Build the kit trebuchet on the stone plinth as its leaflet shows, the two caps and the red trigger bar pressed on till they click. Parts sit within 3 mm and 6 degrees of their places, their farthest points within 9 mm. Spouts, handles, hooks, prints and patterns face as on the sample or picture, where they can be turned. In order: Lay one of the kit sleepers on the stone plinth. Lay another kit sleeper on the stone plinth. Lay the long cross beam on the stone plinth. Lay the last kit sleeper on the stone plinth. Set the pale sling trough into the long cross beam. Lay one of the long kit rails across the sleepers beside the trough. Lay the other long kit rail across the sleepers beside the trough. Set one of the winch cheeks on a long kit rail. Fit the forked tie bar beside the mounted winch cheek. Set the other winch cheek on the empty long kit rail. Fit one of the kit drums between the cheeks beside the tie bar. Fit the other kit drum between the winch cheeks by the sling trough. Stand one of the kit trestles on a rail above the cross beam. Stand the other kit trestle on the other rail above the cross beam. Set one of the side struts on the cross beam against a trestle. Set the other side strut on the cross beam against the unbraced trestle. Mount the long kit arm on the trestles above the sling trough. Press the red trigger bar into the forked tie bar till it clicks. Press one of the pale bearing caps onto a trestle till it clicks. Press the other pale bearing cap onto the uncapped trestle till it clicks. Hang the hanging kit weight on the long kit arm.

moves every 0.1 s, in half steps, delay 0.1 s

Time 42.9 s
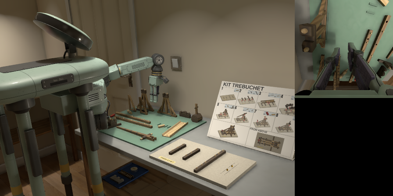C516 R498622691485599496439488422020e426578658

R459540589502524501500
R460564565504518502500
R470564532
R479548510
R491524500
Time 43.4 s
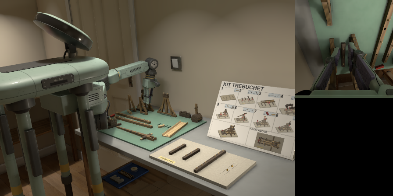C516 R488633708483599499428487432020e422585660

R498508499500500500500
hold
hold
R495512504503500504500
R491524509505500507500
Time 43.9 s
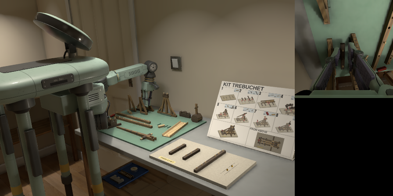C516 R487636709483598500428487432020e422585660

R492536507505500507500
R496540503
R497534501
R499524502
R500512500
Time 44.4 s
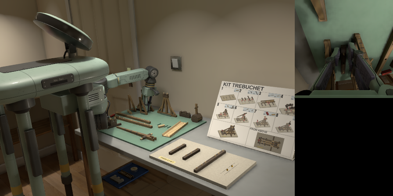C516 R485644710479598502428486432020e422588660

hold
hold
R500500500500500500481
hold
hold
hold
